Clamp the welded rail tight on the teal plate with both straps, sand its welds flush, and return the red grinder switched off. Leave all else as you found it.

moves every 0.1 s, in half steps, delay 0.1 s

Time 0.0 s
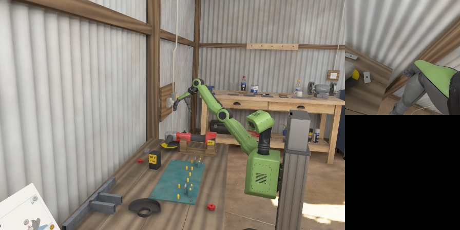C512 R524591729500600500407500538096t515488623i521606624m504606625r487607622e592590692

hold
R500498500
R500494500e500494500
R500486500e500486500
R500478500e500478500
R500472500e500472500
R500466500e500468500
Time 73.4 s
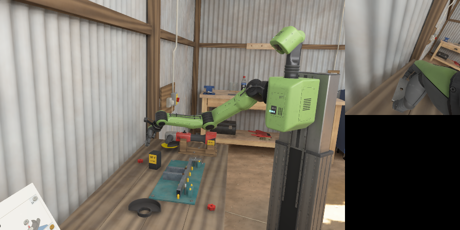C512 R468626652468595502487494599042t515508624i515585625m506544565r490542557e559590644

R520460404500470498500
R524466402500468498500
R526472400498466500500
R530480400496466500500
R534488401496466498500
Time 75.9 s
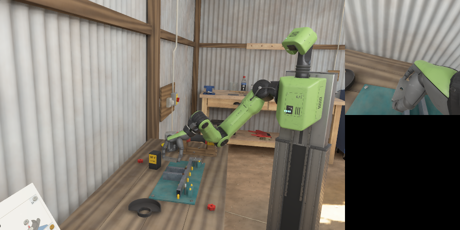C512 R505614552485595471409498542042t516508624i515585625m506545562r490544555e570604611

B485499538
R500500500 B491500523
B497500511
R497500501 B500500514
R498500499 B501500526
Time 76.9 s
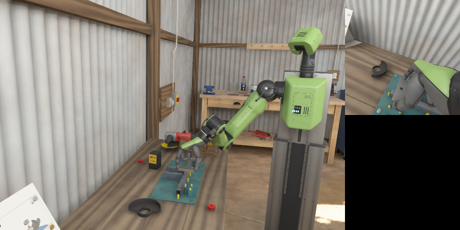C512 R519614528490595469403498524042t516508624i515585625m506545562r490544555e572604599

hold
Rt500520498
hold
hold
R500518500
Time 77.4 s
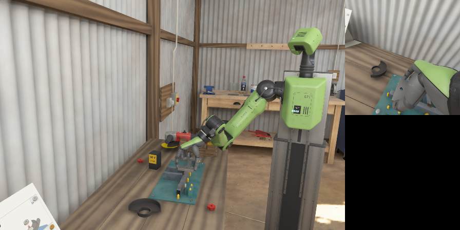C512 R519614529490595469403498525042t516508624i515585625m506545562r490544555e572604599

R499540497498498499500
R500550500498496499500
R500546500497496501500
R501542503496498500500
R502538501
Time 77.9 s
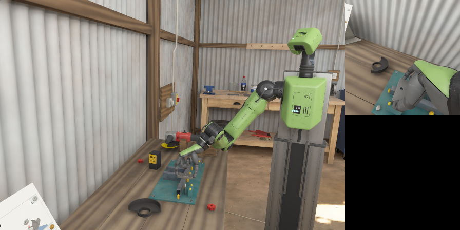C512 R519623529491594468403499522042t515508624i515585625m506545562r490544555e575607602

R502522501498498499500
hold
hold
R500498500
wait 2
R500500500
R500506500
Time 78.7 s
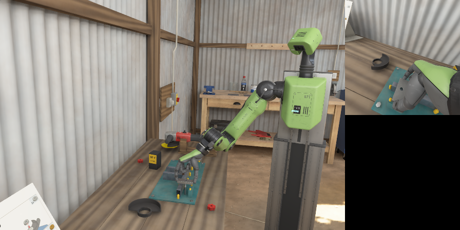C512 R519629529492594466402499522042t515508624i515585625m506545562r490544555e576608605

R500510500
R500510500498500499500
R500510500
R500512500
R500512500
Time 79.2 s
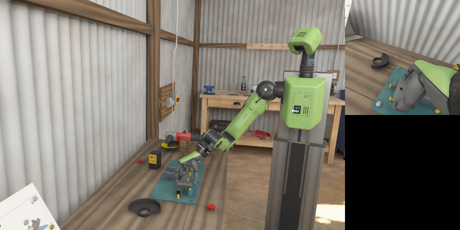C512 R519631529492594466402500522043t515508624i515585625m506545562r490544555e577608605

R500512500
R502512501498498499500
R502510501
R500506500
R500504500500500500500
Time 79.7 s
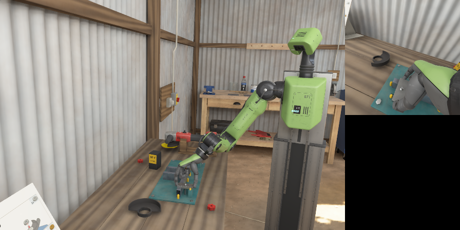C512 R519634529493593465402500521043t515508624i515585625m506545562r490544555e578609606

hold
hold
hold
R500500500500500500500
hold
hold
hold
R500500500
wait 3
Rt501517499i501484499
Rt500507500i500493500
Rt500499500i500501500
Rt500498500i500502500
Rt500497500i500503500
Rt500497500i500504500
Rt500493500i500507500m500499504r500498504
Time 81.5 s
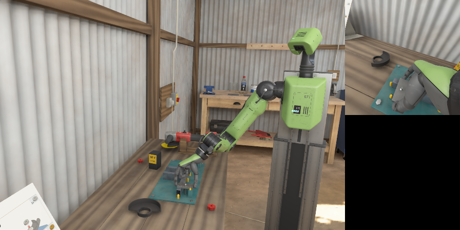C512 R519634529493593465402500521047t515505624i515587625m506545562r490544555e578609606

Rt500495500m500499506r500497506
Rr500498507
Rm500500506r500499506
R500498500m500500506r500499504
R501476498502502501500r500499503
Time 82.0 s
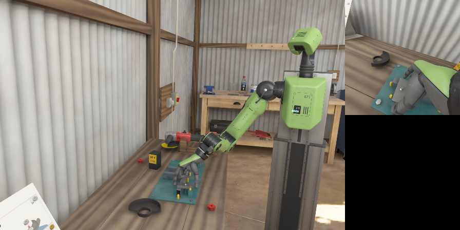C512 R519634529493593465402500521055t515499624i514594625m506544569r490541563e578609606

R504450498503502502500m500500503r500500502
R513446487508490502500
R523462474512476503500
R529480464512468503500
R530494462512466503500
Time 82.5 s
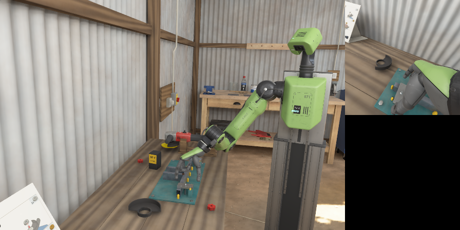C512 R522624525494595470401497510055t515499624i514594625m506544574r490540566e577609600

R530502462512466503500
R532508463513468501500
R532512463513466501500
R532514463512466503500
R532516463512466503500
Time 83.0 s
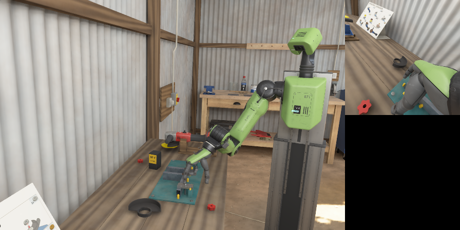C512 R530626516500598481402496479055t515499624i514594625m506544574r490540566e583611592

R532516463512466503500
R533516461512466503500
R533518464512468503500
R533518464512468503500
R532518466511468502500
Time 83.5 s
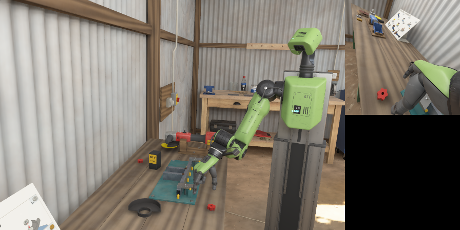C512 R538630508501600492412497452055t515499624i514594625m506544574r490540566e588613585

R527516470508474502500
R521512477506480501500
R512504488504488500500
R505500496
hold
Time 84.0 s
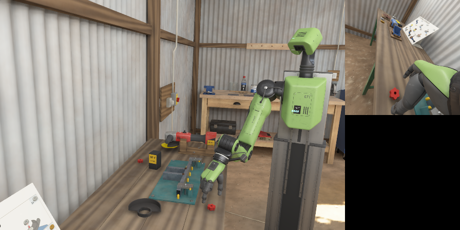C512 R544633501500600500425500434055t515499624i514594625m506544574r490540566e592613579

hold
hold
R500518500t500507500i501494500
R499536502t500512500i501488500
R498540503500498500500t500512500i501488500
R499534502t500502500i500499500
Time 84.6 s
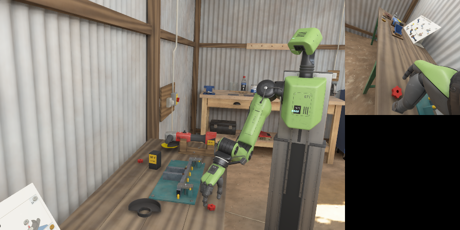C512 R544638501500600500425500434043t515507624i515586625m506544574r490540566e593614580

R500532500t500506500i500495500m500500499r500500499
R500528500t500502500m500500501r501500500
R500516500t500504500i500495500m500500501r501500500
R500506500t500499500i500499500m500500501
Rt500507499i500493499m500500499r499500499
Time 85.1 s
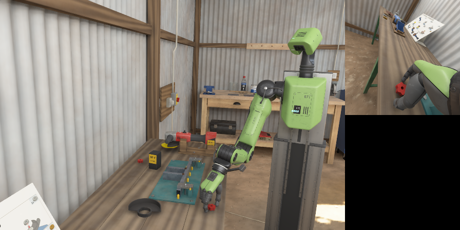C512 R544645502500600500425500433034t515513624i515579625m506544575r491540566e595615581

Rt500502500i500499500r499500500
Rt500505500i500494500
Rt500499500i500503500
Rm500500501
hold
Rt500504500i500496500
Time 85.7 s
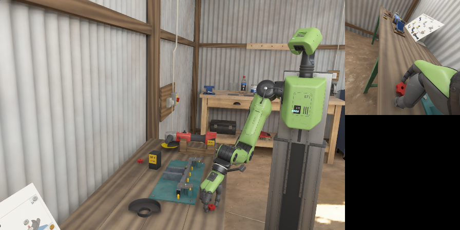C512 R544645502500600500425500433030t515516624i515578625m506544574r490540566e595615581

Rt500512500i500489500
Ri500489500
Rt500511500i500489500
Rt500499500i500499500
Rt500505499i500494499m500500498r500500499
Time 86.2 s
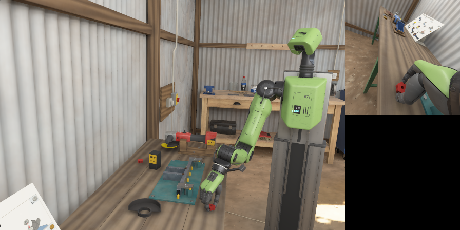C512 R544645502500600500425500433014t515527624i515567626m506544575r490540566e595615581

Rt501512496i502487496m500500497r500500497
Rt501517495i502484495
R500494500m500500497r500500497
R500470500t501517495i502483495m500500497r500500497
R501440498500504500500m500500497
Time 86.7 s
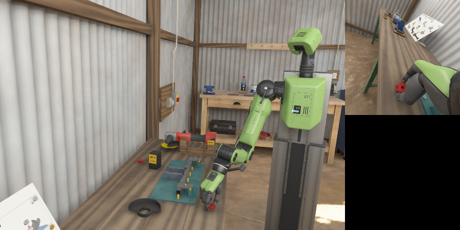C512 R544644502500600500425500434012t515528624i516566625m506544571r490540562e594615581

R499414497500506500500t502517495m500500497r500500497
R500404500500506500500m500500497r500501497
R502416501
R502438501500502500500m500500497r500501497
R500466500
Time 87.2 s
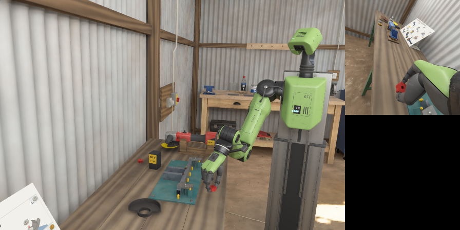C512 R544621502500600500423500437012t515528624i515566625m506544566r490541558e589611575

R500488500m500500497r500501498
hold
hold
Rm500501499r500501500 B503500496
B511500483
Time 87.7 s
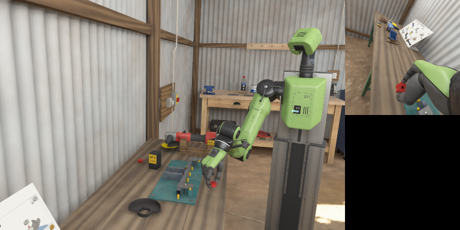C512 R544620502500600500422500437012t515528624i515566625m506544563r490542556e589610574

B523499466
R497502498 B534498450
R495504497501502498500 B542498440
B546497435
R499500502 B545497434
